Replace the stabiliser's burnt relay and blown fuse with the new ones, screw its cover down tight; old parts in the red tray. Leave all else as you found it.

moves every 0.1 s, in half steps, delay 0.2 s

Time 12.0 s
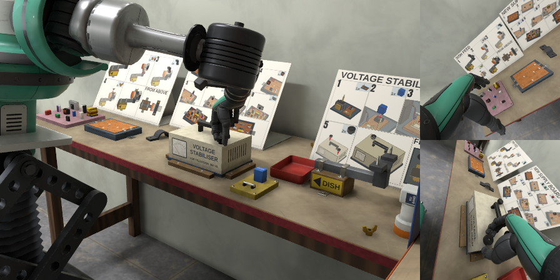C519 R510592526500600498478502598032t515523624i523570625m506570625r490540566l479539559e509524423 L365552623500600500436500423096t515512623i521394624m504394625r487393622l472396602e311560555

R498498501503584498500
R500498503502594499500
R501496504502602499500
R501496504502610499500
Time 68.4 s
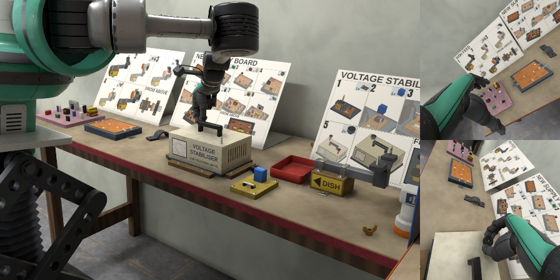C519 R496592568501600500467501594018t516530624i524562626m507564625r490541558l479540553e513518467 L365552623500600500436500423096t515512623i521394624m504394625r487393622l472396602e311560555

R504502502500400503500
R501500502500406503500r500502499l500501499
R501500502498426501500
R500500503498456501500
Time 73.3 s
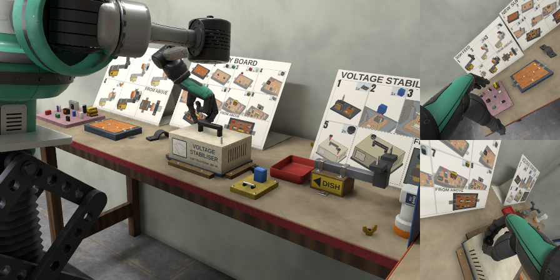C519 R496592568500600500600500505018t517530624i523562625m506564625r490540563l479539557e502524490 L365552623500600500436500423096t515512623i521394624m504394625r487393622l472396602e311560555

R504498499500384500500r500500497l500500498
R504500499502390499500e523480429
R504500499500396500500r500501497l500501498e515470452
R504500499501408502500
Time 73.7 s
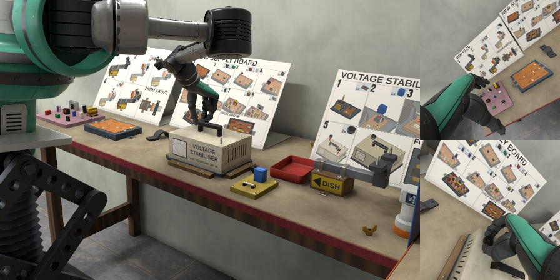C519 R496592568500600499563501577018t517531624i523562625m507565625r490540560l479539554e511519473 L365552623500600500436500423096t515512623i521394624m504394625r487393622l472396602e311560555

R506500501501422502500
R506500501501432502500t498513496r499501499l500501499
R504500502500434500500
R505500504500430500500
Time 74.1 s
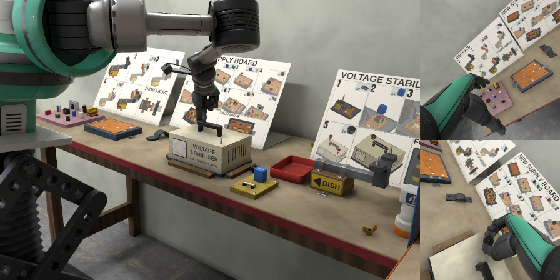C519 R496592567500600499503501600018t516531624i523563625m507565625r491541557l479540552e513514466 L365552623500600500436500423096t515512623i521394624m504394625r487393622l472396602e311560555

R503500505500428500500r500501499l500501499e492560513
R503500505501424502500e485572523
R505500504500412503500
R502500503500400503500
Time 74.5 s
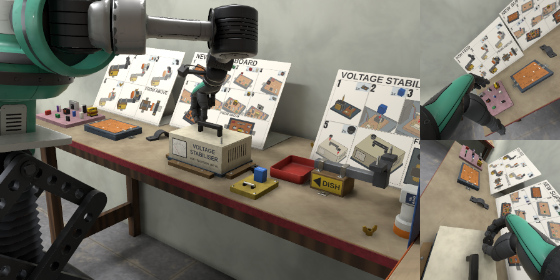C519 R496592567502600500455501589018t516531624i524562625m507565625r490542557l478541551e513520468 L365552623500600500436500423096t515512623i521394624m504394625r487393622l472396602e311560555

R501500504500408503500
R501500504500426503500
R500500503498456501500
R498500504500482500500
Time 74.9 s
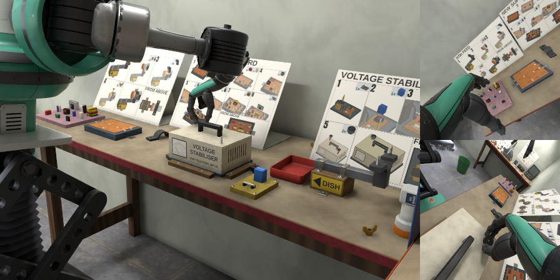C519 R497592567501600500411500545018t516531624i524563625m507565625r490542556l478542551e507529479 L365552623500600500436500423096t515512623i521394624m504394625r487393622l472396602e311560555

R498500504500496500500
hold
R500500500500500500500t496514496r500501500
hold
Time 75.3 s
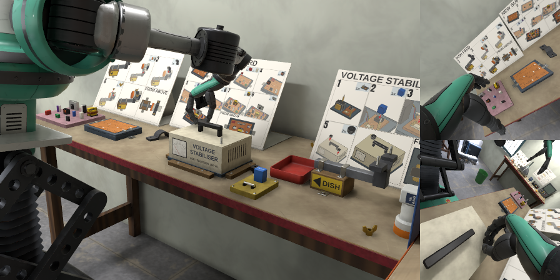C519 R497591567501600501404500526018t516531624i524563625m507565625r490542556l478542551e504529485 L365552623500600500436500423096t515512623i521394624m504394625r487393622l472396602e311560555

hold
R500500503
Rt498513496i500497499
R498500504498504501500t499506499i500498500m500497499
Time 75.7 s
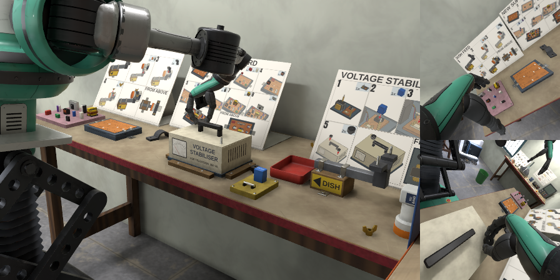C519 R497591567501600501403501526018t515531624i524562625m507565625r490543556l478542551e504529485 L365552623500600500436500423096t515512623i521394624m504394625r487393622l472396602e311560555

R497500507498506501500t500499500i499500500m500499500
R497500507498520501500t500499500i500501500m500501500
R499500506500540503500t500499500i500502500m500502500
R500500503501568502500t499499500i500503500m500503500
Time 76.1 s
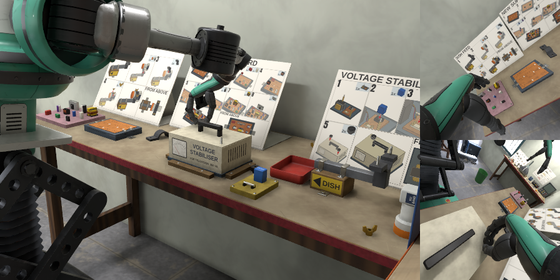C519 R497591567501600500404501527019t515530625i524563625m507565625r490543556l478542551e504529485 L365552623500600500436500423096t515512623i521394624m504394625r487393622l472396602e311560555

R500500500500594500500t499498499i500504500m500504500e537486414
R499500498500602500500t499497499
R499498498501594502500m500501500
R497498500503582500500t500498500i500501500r500499502l500499502
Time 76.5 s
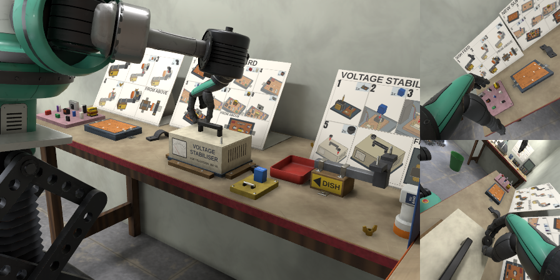C519 R497592568501600500425501566025t515527625i524566625m507568625r490543556l478542551e509529474 L365552623500600500436500423096t515512623i521394624m504394625r487393622l472396602e311560555

R498498501503578500500i500501500r500497504l500499503
R498500501501576502500i500502500r500498506l501498506
R500500500501576502500m500501500r500499504l500499504
R500498500500582500500l500500503
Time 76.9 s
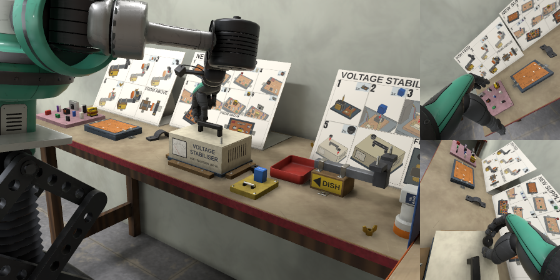C519 R496592568501600500476500597030t515524624i524568625m507569625r490541558l478541552e513523464 L365552623500600500436500423096t515512623i521394624m504394625r487393622l472396602e311560555

R501498502500592500500r500500502l500500502
R500498503502602499500
R501500502502610499500r500500502e480522561
R501498502500616500500r500500502l501500501
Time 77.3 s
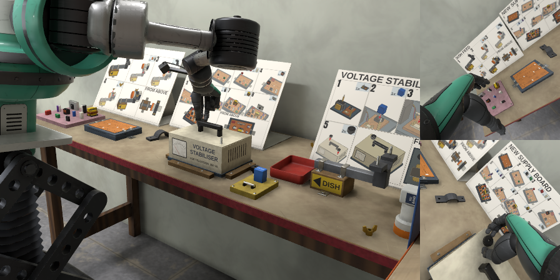C519 R496592568500600500533501594031t515524624i524570625m507570625r490540562l478540557e513524465 L365552623500600500436500423096t515512623i521394624m504394625r487393622l472396602e311560555

R501498502498620501500r500500502e459522591
R500500500498620501500r500500502
R500500500497618500500l500499501e440524592
R499502498497618500500
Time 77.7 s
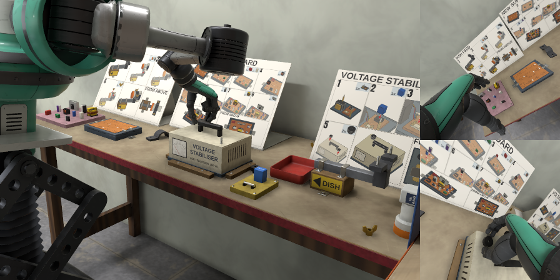C519 R496591568499600501590500543031t515524624i524570625m507570625r490540565l479540558e507529479 L365552623500600500436500423096t515512623i521394624m504394625r487393622l472396602e311560555

R498502497497618502500e433506585
R497504495497612502500e438482579
R499498498496590501500e449476563
R499498498497564500500
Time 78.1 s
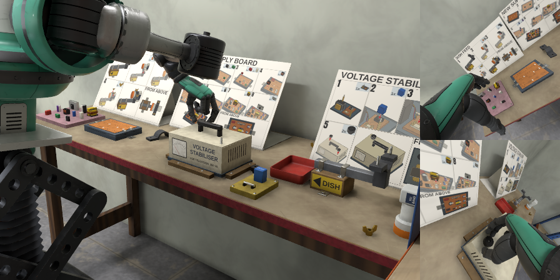C519 R497592568500600502593501462031t515524624i524570625m507570625r490540566l479539559e495533496 L365552623500600500436500423096t515512623i521394624m504394625r487393622l472396602e311559555

R499498498498534501500
hold
hold
hold
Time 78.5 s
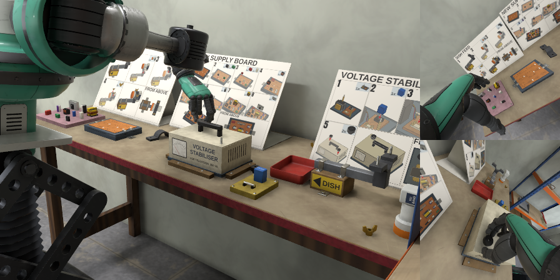C519 R496591568501600500564500423031t515524624i524570625m507570625r490540566l479539559e487530505 L365552623500600500436500423096t515512623i521394624m504394625r487393622l472396602e311560555

R500500500500496500500t500503500i500497500m500497500
R500500500500494500500t500504500i500496500m500496500
R500498500500492500500t500504500m500496500
R500498500500488500500t500504500i500496500m500496500
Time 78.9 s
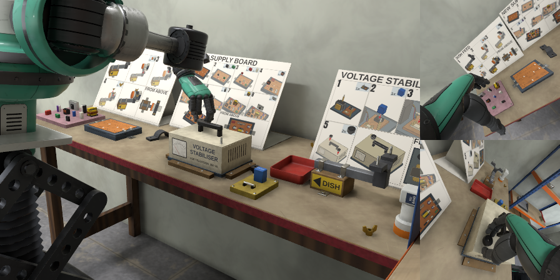C519 R496591568500600500564500424030t515524624i524569625m507570625r490540566l479539559e487530505 L365552623500600500436500423096t515512623i521394624m504394625r487393622l472396602e311560555

R500498500500478500500t500503500i500496500m500496500
R500500500500462500500t500503500i500496500m499500500
R500500500502432499500t500502500i499500500m499499500e542482463
R500500500502402499500t500507498i499498499m500497498r500500498l500500499
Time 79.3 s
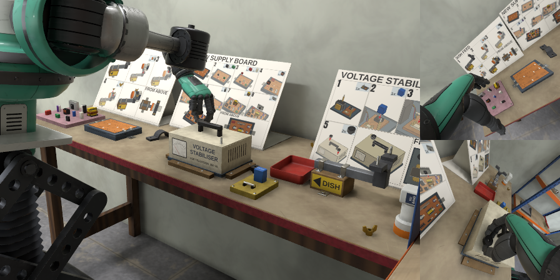C519 R496591568500600500571500430022t515529624i524565625m507566625r490540566l479539559e489530504 L365552623500600500436500423096t515512623i521394624m504394625r487393622l472396602e311560555

R499498498500386500500t501512496i499496498m500493497r500500497l501500497
R499500498499382498500t501513496i499495498e563470423
R502498499499382498500t500512497i499494499m500493498r500500497l501501497
R502498499500382500500t499512497m500493498r500500497l501501497e552470411
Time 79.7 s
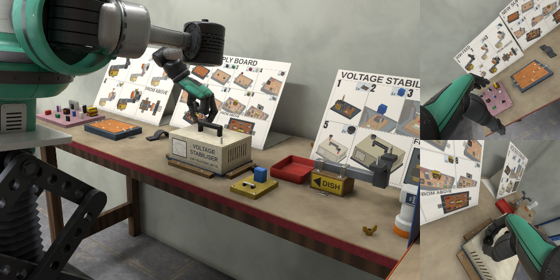C519 R496592568500600500599500484019t516530624i523564625m506565625r490540564l479539558e499526494 L365552623500600500436500423096t515512623i521394624m504394625r487393622l472396602e311559555

R502498499500384500500i500495499
R502498499500384500500r500500497l500500498e534476417
R502500499500390500500
R502500499501396502500t498512496r500501497l500500498e515470452
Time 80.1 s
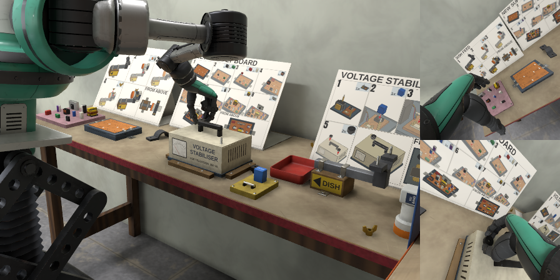C519 R496592568500600499578500563018t516530624i523563625m506565625r490540561l479540555e509520477 L365552623500600500436500423096t515512623i521394624m504394625r487393622l472396602e311560555

R503500500501408502500
R503500500501422502500
R503500500501432502500r499501498l500501499
R504500502500434500500
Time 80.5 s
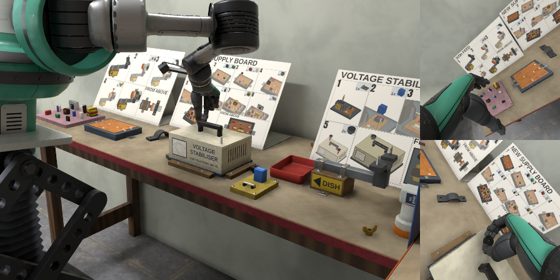C519 R496592568501600499515501599018t516531624i524563625m506565625r491541558l479540553e513515467 L365552623500600500436500423096t515512623i521394624m504394625r487393622l472396602e311560555

R504500502500430500500
R502500503500428500500e492560513
R502500503500424503500r500502499l500501499e485572523
R504500502500412503500
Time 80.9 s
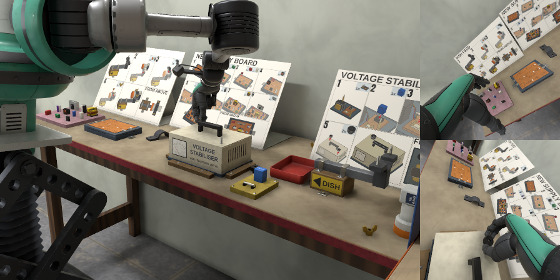C519 R496591568501600500467501594018t516530624i524563625m506565625r490542556l479541552e513517467 L365552623500600500436500423096t515512623i521394624m504394625r487393622l472396602e311560555

R502500503498400501500
R501500502500406500500
R500500503498426501500t497513496
R500500503498456501500
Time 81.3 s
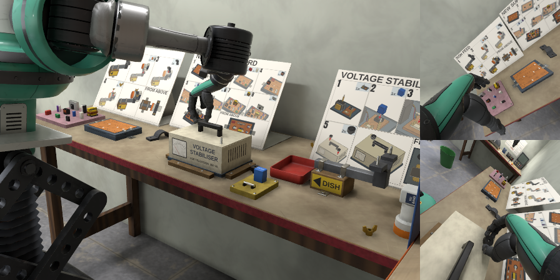C519 R497591568501600500419501559018t516530624i524563625m506564625r490543556l478542551e509528476 L365552623500600500436500423096t515512623i521394624m504394625r487393622l472396602e311559555

R500500503498482501500
hold
hold
R500500500500500500500
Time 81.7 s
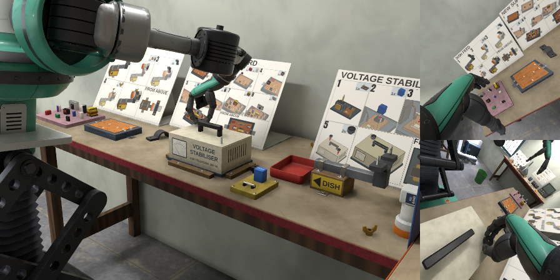C519 R497591568500600501404500526018t516530624i524563625m506564625r490543556l478542551e504529486 L365552623500600500436500423096t515512623i521394624m504394625r487393622l472396602e311559555

hold
hold
hold
R500500503t497512497m500494498
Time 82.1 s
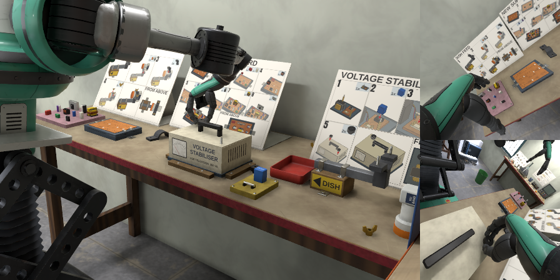C519 R497591568500600501403500526018t515530624i524563625m506564625r490543556l478542551e504529485 L365552623500600500436500423096t515512623i521394624m504394625r487393622l472396602e311559555

R500500503498504501500t499506498i499498499m500497499
R498500504497510500500t501500500i500501500m500501500
R500500503497528500500t500499500
R500500503500550500500t500499500i500502500m500502500
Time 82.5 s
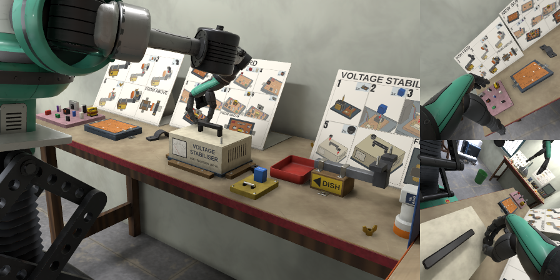C519 R497591568500600501404500527019t515530624i524563625m506565625r490543556l478542551e504529485 L365552623500600500436500423096t515512623i521394624m504394625r487393622l472396602e311559555

R500500500500580500500t499499500i500502500m500503500e534492424
R499500498500600500500t499497500i500503500m500504500
R499498498501600502500i500503500
R499498498503588500500t500498500r500499501l500500501
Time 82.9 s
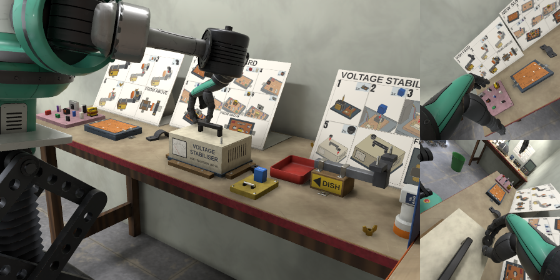C519 R497592568501600499424501564024t515527624i524565625m506567625r490543556l478542551e508529477 L365552623500600500436500423096t515512623i521394624m504394625r487393622l472396602e311559555

R498498501503580500500i500502500r500498504l500498504e514464468
R498500501501576502500t500499500l501497504e509474481
R498498501501576502500i500502500r500498506l500499504
R500498500500578500500t500499500r500500504l500500502
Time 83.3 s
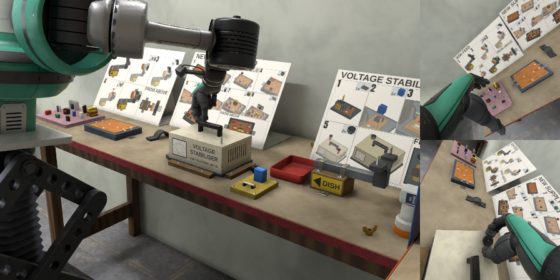C519 R496592568500600500475500597029t515525624i524568625m506569625r490542558l478541553e513523465 L365552623500600500436500423096t515512623i521394624m504394625r487393622l472396602e311559555

R500498500500586500500r500500504l500500502
R500498503500596500500m500501500r500500503
R501498504502606499500l501500502
R500498503502612499500r500500502e476524569
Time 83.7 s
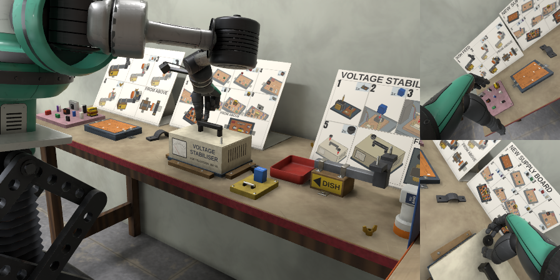C519 R496592567499600500531501595030t515524624i524570625m506569625r490541563l478540556e513523464 L365552623500600500436500423096t515512623i521394624m504394625r487393622l472396602e311559555

R501500502500618500500l500500502
R501498502500620500500r500500501e456524593
R500500500498620501500l500500501
R499500498496618501500l501500501
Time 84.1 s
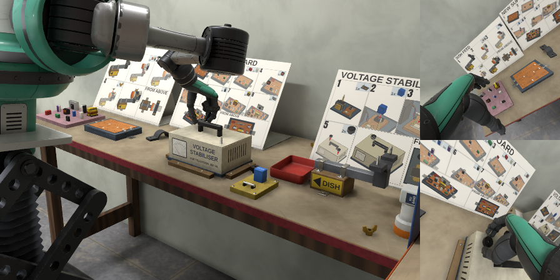C519 R496591568499600501590500545031t515524624i524570625m506570625r490541566l478540558e508528476 L365552623500600500436500423096t515512623i521394624m504394625r487393622l472396602e311559555

R499502498496618501500e432520588
R498502497497618502500e433492585
R498500497497604502500e442474571
R498498497498580501500
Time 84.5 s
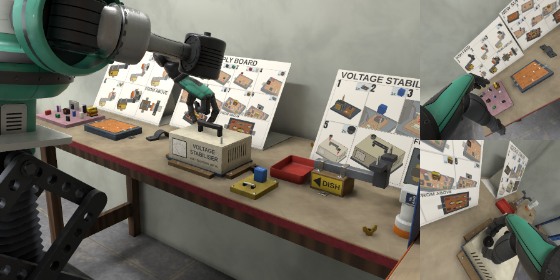C519 R497591569500600501593500464031t515524624i524570625m506570625r490541566l479539559e497533494 L365552623500600500436500423096t515512623i521394624m504394625r487393622l472396602e311560555

R498500497497550500500
R499500498498522501500
hold
hold
